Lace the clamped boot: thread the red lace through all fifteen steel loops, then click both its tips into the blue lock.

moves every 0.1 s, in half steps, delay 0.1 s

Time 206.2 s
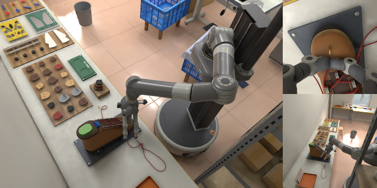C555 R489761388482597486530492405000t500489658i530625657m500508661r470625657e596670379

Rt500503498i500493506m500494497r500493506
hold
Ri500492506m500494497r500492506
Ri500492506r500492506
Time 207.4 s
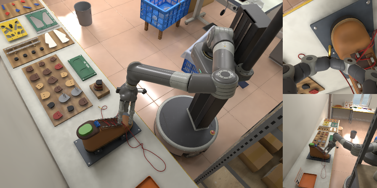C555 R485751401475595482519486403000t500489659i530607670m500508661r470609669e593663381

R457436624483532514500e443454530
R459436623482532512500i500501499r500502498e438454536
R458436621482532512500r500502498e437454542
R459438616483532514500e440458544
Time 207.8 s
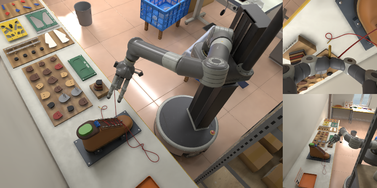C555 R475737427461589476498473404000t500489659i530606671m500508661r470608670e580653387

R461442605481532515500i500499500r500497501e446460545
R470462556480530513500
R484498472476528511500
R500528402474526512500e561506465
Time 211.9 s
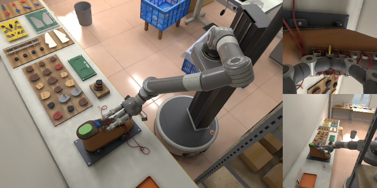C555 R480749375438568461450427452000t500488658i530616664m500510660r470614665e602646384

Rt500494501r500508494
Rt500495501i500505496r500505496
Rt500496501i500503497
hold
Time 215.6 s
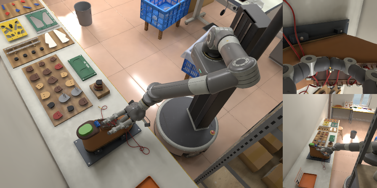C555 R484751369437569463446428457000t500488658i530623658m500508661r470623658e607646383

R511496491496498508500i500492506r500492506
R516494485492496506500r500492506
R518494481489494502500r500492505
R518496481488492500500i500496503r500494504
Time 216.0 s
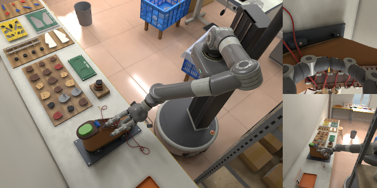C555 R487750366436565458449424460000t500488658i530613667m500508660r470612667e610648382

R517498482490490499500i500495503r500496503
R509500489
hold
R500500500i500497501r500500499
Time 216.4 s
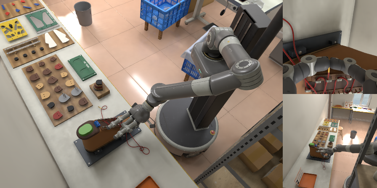C555 R490750363438562452451422461000t500488658i530608670m500508660r470607670e611648382

hold
R506498501503496501500i500498501m500494497r500500499
R518498502515486505500i500498502r500497502
R532498508529474507500i500497502r500495503e532502498
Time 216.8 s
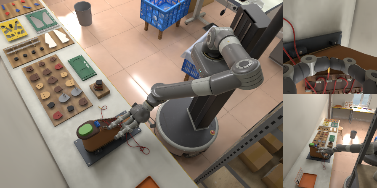C555 R491749363439563452453423458000t500488658i530605671m500507660r470606670e611647382

R540502517540462510500i500496502r500495503e538504496
R540506528547454510500e529508497
R535512539547448510500i500498501r500498501e518512495
R531514547546446508500e506520494
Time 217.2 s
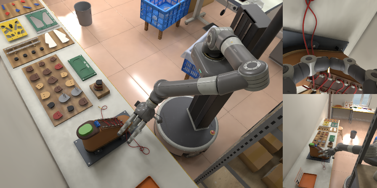C555 R499750368448573456477438425000t500488658i530601673m500507660r470602673e618648382

R527516552547446505500e506528491
R527518552547444505500e508536490
R529518551545444506500e512540490
R519516547545442506500e509542489
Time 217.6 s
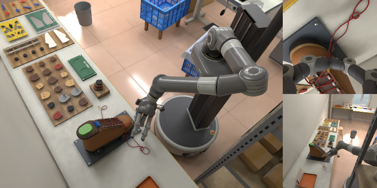C555 R505754378460584463511465407000t500488658i530600674m500507660r470601673e620655380

R495512537541440504500e483540489
R470508524537438502500e456542491
R449506514535438499500e432538495
R442504510531440496500e422534498
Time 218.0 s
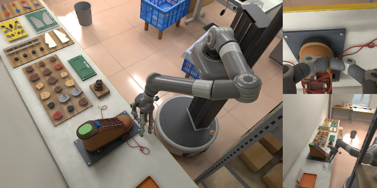C555 R504757387472593476560497420000t500488658i530600674m500507660r470601673e617664378

R448506508526448495500e433532501
R461510509519462497500
R482518512512478500500
R496522512
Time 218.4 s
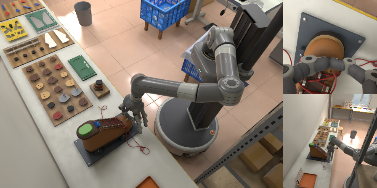C555 R495759389481597485583507444000t500488658i530600674m500507660r470601673e602671378

R505518511
R506512508
R503506505
R501502502500500500500
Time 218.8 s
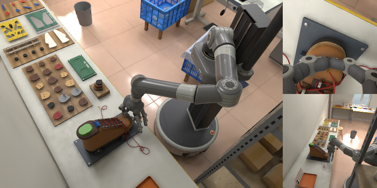C555 R495763391481597486585508447000t500488658i530600674m500507660r470601673e601674378

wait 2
Rt500502498m500496498
Rt500501500m500499500
Rt500499500m500501500
Rt500497500m500503500
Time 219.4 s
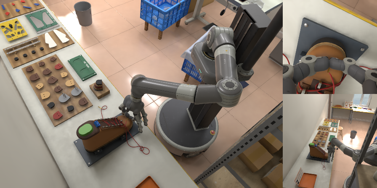C555 R495763391481597486585508447000t500488658i530600674m500507660r470601673e601674378

Rt500496500m500504500
Ri500509495m500505500r500509495
Ri500513493r500512493
hold
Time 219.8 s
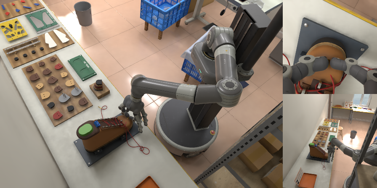C555 R495763391481597486585508447003t500485658i530602673m500511660r470603672e601674378

hold
Ri500501499
R499498498t500499500
R494496492i500501498r500501499
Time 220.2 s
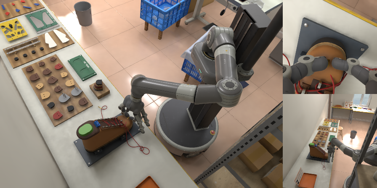C555 R495763391481597486585508447006t500484658i530613667m500513661r470612667e601674378

R490496485t500500499i500506495r500506495
R488496482i500509493r500509493
R488494482i500509493r500509493
R489494483
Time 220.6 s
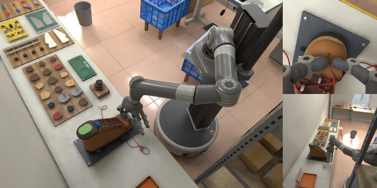C555 R493762388481597486585508447006t500484657i530619661m500513660r470619661e600673378

R491496487i500503497r500503497
R495500489t500500501i500502498r500502498
R498504494
hold
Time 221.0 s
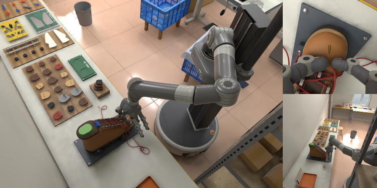C555 R491761385481597486585508447006t500484658i530623658m500513660r470623658e599673378

hold
Rt500505500i500501499m500495500r500501499
hold
Rt500505500
Rt500504500m500495500
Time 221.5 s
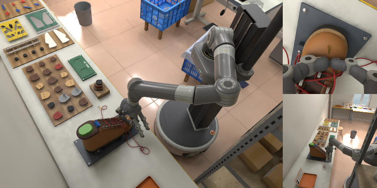C555 R491761385481597486585508447000t500488658i530624657m500509660r470624657e599673378

Rt500504500
Rt500504500m500495500
Rt500501498i500499501m500497498r500499501
Rt500503497i500496504m500494496r500497503
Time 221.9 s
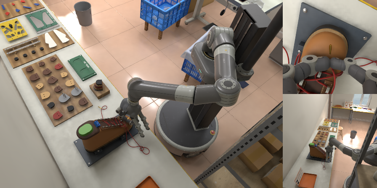C555 R491761385481597486585508447000t500490659i530625657m500508661r470624657e599673378

Ri500493506r500494505
Rt500504498i500492506r500492506
R498502501i500492506m500494497r500492506
Ri500492506r500492506
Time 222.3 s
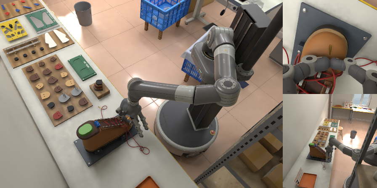C555 R491761385481597486585508447000t500489658i530617663m500508660r470618662e599673378

R503496501i500492505r500493505e500504500
R511476498496502498500i500492505r500493505e507486500
R525452491491506494500i500492505r500492505e511458502
R546438475482512488500i500494504r500493504
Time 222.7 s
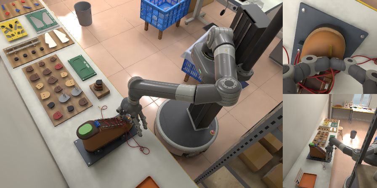C555 R493758384482597484584506446000t500489658i530608669m500508660r470609668e600672378

R564432455472518480500i500494504r500493504
R577424442465522475500
R585418437461526470500i500497502r500496502e530388531
R591414435460528469500
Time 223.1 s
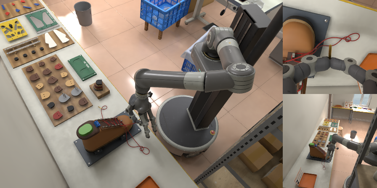C555 R508742374493593464574481436000t500489658i530601673m500508660r470602673e605652381

R593414434459526470500
R593414434459526470500e542396556
R591412435457526468500e542404561
R587408436459524467500e537408567
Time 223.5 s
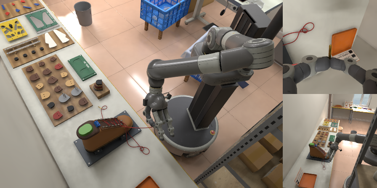C555 R528723359502579438552446433000t500489658i530600674m500508660r470600673e614629391

R579402438461522463500e527412573
R570392442462516460500e510416580
R556384446465510458500e493422584
R542376451468506454500e475432581
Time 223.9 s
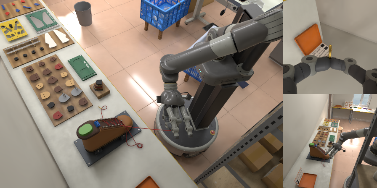C555 R545700345509556418523418447000t500489658i530600674m500508660r470600673e621609407

R534370456469500453500e462442577
R522366461469496453500e451454568
R516364466471492452500e449468557
R513364465471492449500e454478547
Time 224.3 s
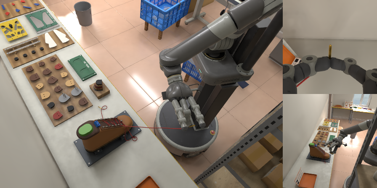C555 R552674336523534409495407464000t500489658i530600674m500508660r470600673e615596424

R513364465473492451500e462484537
R516364466471492452500e469488530
R516370466472492454500e475492521
R513382470474492457500e483496514
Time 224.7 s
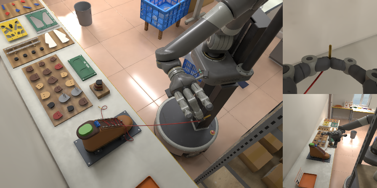C555 R556640328536500407458411483000t500489658i530600674m500508660r470600673e607592434

R511400473476494463500e489498509
R509420477480496470500e494498506
R506442484486498478500e497498502
R502472492492500488500
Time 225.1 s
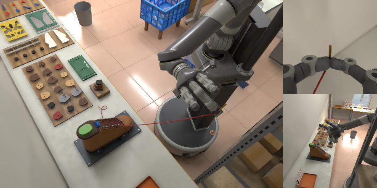C555 R559618322537477410436423494000t500489658i530600674m500508660r470600673e605591437

R501494497
hold
hold
hold
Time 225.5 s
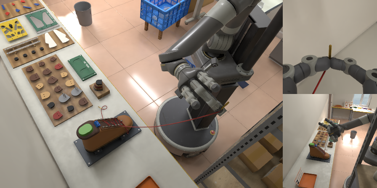C555 R559616322536474410434425495000t500489658i530600674m500508660r470600673e605591437

hold
hold
hold
hold
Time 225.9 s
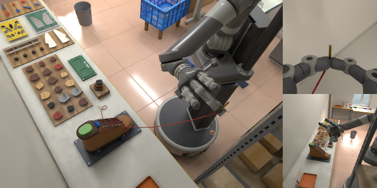C555 R559616322536474410434425495000t500489658i530600674m500508660r470600673e605591437

hold
R502478496494498492500
R503456491491496482500
R505438485486496476500
R507424481483496471500
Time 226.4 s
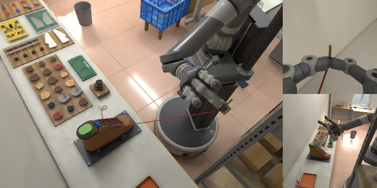C555 R560610320535467412428431497000t500489658i530600674m500508660r470600673e605591437

R509414477480496466500e506500498
R509412477480496466500e511500498
R515424478485496474500
R515436483492498484500
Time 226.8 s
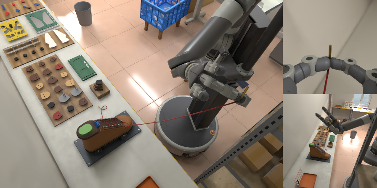C555 R561591315528448419413450502000t500489658i530600674m500508660r470600673e605590437

R516450487496500493500
R518462488
R513478491
hold
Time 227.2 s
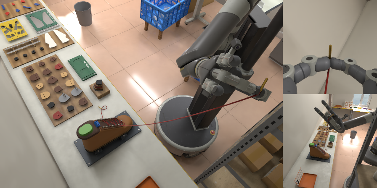C555 R565581312526444421411455503000t500489658i530600674m500508660r470600673e607590439

hold
hold
hold
hold
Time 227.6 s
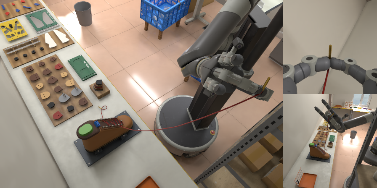C555 R565580312525444421411455503000t500489658i530600674m500508660r470600673e607589440

hold
R492524506503506512500
R485552510506512527500
R478576514509516539500i500501499m500494497r500502500e498504489
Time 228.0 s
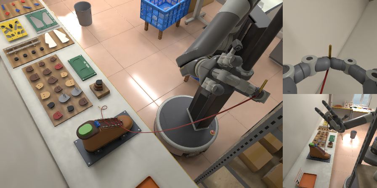C555 R564584313527447419414449505000t500489658i530600674m500508660r470600673e607589440

R475592517513520549500i500502498r500502499e502504489
R473608518514524558500i500503498r500502499e502504489
R472618519516526564500t500503498r500502499e505504489
R468622521517528566500e511504491
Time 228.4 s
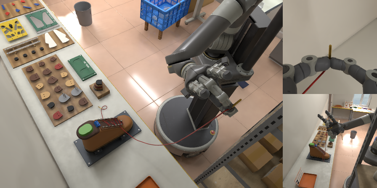C555 R560603316529463412437423511000t500489658i530601673m500508660r470602673e607590437

R471622521517528566500e517504489
R473624520518528567500i500502499r500501499e522506483
R472624519520530566500e528508477
R472624519519528564500e534514468
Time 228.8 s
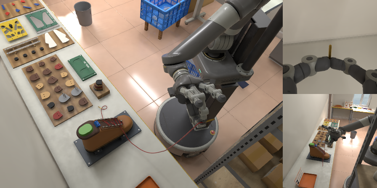C555 R553631320522487403485402510000t500489658i530603672m500508660r470604672e610592434

R472624519520524566500e534524454
R469624518524510568500e522536435
R469622518530494567500e509548420
R466624518533488565500e506560415
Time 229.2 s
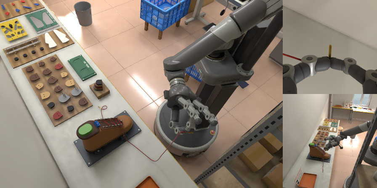C555 R545663325508512401543410492000t500489658i530604671m500508660r470604671e616597423

R469624518533488565500e512568416
R472624519533488565500e520578417
R470622520533488565500e530588418
R467620519533486565500e534598420
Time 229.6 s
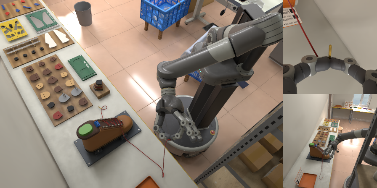C555 R538691329505539408581445481000t500489658i530604671m500508660r470604671e619612405

R464618521533484565500e534608425
R457608529534482562500e526612435
R447596535534478559500e517612443
R435582543536474558500e497612452
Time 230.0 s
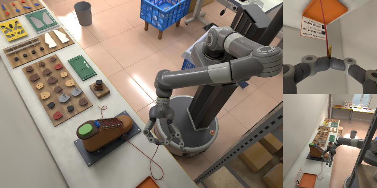C555 R528716335493560420599495487000t500489658i530604671m500508660r470604671e625635388

R424572548538472554500e485610459
R420556553538470547500e470598469
R417540555538470542500e461590478
R415530556537470538500
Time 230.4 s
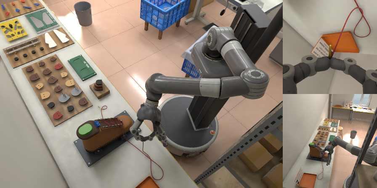C555 R511731346483575437593534514000t500489658i530604671m500508660r470604671e621658379

R417526555535470535500
R419524556534472533500
R424524555530476528500
R436520552520484520500e456552503
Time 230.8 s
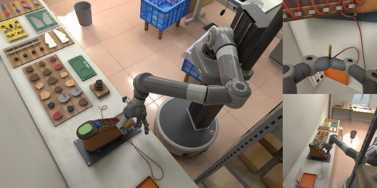C555 R493738358475585453575548546000t500489658i530604671m500508660r470604671e609674377

R449518550509492511500
R460516545
R465514538499502503500
R472518530e473518506
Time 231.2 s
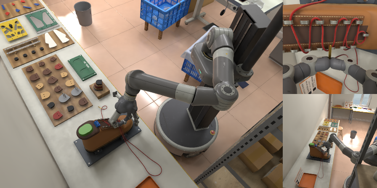C555 R482741369471586457569549553000t500489658i530604671m500508660r470604671e599681378

R480518520
R491512511
hold
hold
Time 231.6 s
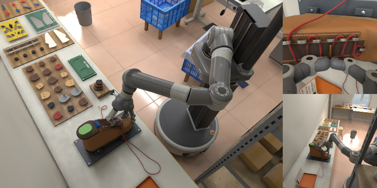C555 R478744373470586458569550553000t500489658i530604671m500508660r470604671e594684379

R499500498
hold
hold
hold
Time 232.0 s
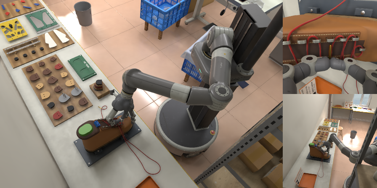C555 R478744373470586458569550553000t500489658i530604671m500508660r470604671e594684379

hold
hold
R494504502499498498500
R489506505
